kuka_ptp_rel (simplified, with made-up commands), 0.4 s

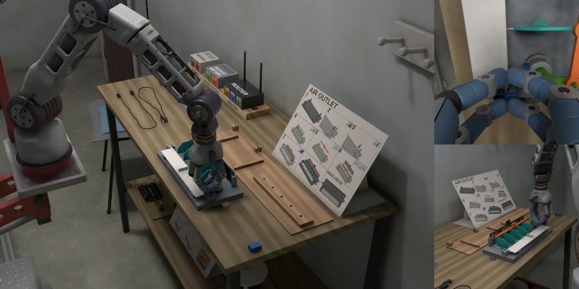R joints 47 33 102 0 45 -46, 693 -408 60, 0 -1 -100, 100 -1 0, 0, tips 18 -6 146, 18 7 147, -18 7 145, -18 -6 145. Torso joints 323. Base. Camera 175 -1574 980, 37 77 -52, 90 -44 -1

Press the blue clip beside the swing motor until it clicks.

PTP_REL {A1 0.03, A2 0.90, A3 0.03, A4 0.00, A5 -0.89, A6 -0.03}
SET_ring({ring_x 0.0, ring_y -1.1, ring_z -0.3})
